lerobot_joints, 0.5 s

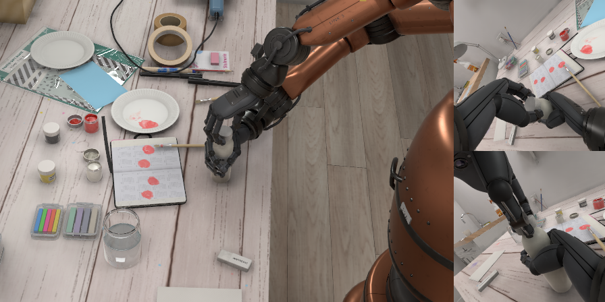R joints 55 101 55 82 17 21 -54, 543 -19 67, -8 98 -18, 100 8 0, 0, tips 13 35 101, 18 42 102, 5 37 100, -10 38 99. L joints -62 83 -52 87 9 21 64, 545 -61 126, 0 -1 -100, -89 -46 1, 24, tips 14 -22 104, 18 -58 105, 3 -59 106, -10 -53 102. Torso joints 153. Camera 538 1021 1111, 0 -72 -69, -100 -6 6
{"right_j1.pos": 54.9, "right_j2.pos": 101.4, "right_j3.pos": 55.2, "right_j4.pos": 81.6, "right_j5.pos": 16.7, "right_j6.pos": 20.9, "right_j7.pos": -53.7, "right_grip.pos": 0, "right_thumb_x.pos": 13.0, "right_thumb_y.pos": 35.3, "right_thumb_z.pos": 100.6, "right_index_x.pos": 17.7, "right_index_y.pos": 41.7, "right_index_z.pos": 102.3, "right_middle_x.pos": 4.6, "right_middle_y.pos": 36.7, "right_middle_z.pos": 100.0, "right_ring_x.pos": -9.5, "right_ring_y.pos": 37.7, "right_ring_z.pos": 98.6, "left_j1.pos": -62.2, "left_j2.pos": 82.9, "left_j3.pos": -52.0, "left_j4.pos": 86.6, "left_j5.pos": 8.6, "left_j6.pos": 21.1, "left_j7.pos": 63.8, "left_grip.pos": 29, "left_thumb_x.pos": 13.8, "left_thumb_y.pos": -22.1, "left_thumb_z.pos": 104.1, "left_index_x.pos": 17.9, "left_index_y.pos": -58.2, "left_index_z.pos": 105.0, "left_middle_x.pos": 3.3, "left_middle_y.pos": -58.7, "left_middle_z.pos": 105.8, "left_ring_x.pos": -10.4, "left_ring_y.pos": -52.7, "left_ring_z.pos": 102.2, "t1.pos": 153.1}

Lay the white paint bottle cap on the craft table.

{"right_j1.pos": 55.0, "right_j2.pos": 101.8, "right_j3.pos": 55.1, "right_j4.pos": 80.8, "right_j5.pos": 16.8, "right_j6.pos": 21.6, "right_j7.pos": -53.5, "right_grip.pos": 0, "right_thumb_x.pos": 12.1, "right_thumb_y.pos": 56.7, "right_thumb_z.pos": 90.4, "right_index_x.pos": 15.7, "right_index_y.pos": 24.9, "right_index_z.pos": 92.5, "right_middle_x.pos": 4.4, "right_middle_y.pos": 35.3, "right_middle_z.pos": 99.0, "right_ring_x.pos": -9.2, "right_ring_y.pos": 35.3, "right_ring_z.pos": 97.5, "left_j1.pos": -55.2, "left_j2.pos": 96.9, "left_j3.pos": -63.7, "left_j4.pos": 54.0, "left_j5.pos": 18.4, "left_j6.pos": 69.4, "left_j7.pos": 100.7, "left_grip.pos": 11, "left_thumb_x.pos": 12.9, "left_thumb_y.pos": -36.6, "left_thumb_z.pos": 99.8, "left_index_x.pos": 17.4, "left_index_y.pos": -49.8, "left_index_z.pos": 103.6, "left_middle_x.pos": 3.3, "left_middle_y.pos": -51.7, "left_middle_z.pos": 103.7, "left_ring_x.pos": -10.5, "left_ring_y.pos": -53.3, "left_ring_z.pos": 102.2, "t1.pos": 152.9}
